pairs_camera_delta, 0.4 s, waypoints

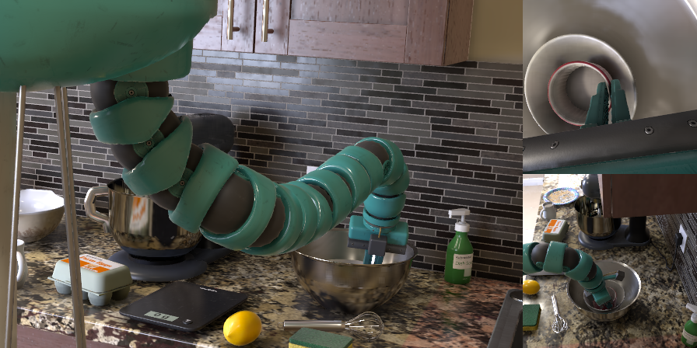R 216 200 1676, -8 86 51, 99 13 -6, 6. Camera 570, 5 -98 -19

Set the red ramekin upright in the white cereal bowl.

position x=-1 y=+2 z=+0 rotation rx=+0.0 ry=+0.0 rz=+0.2 grip=+8
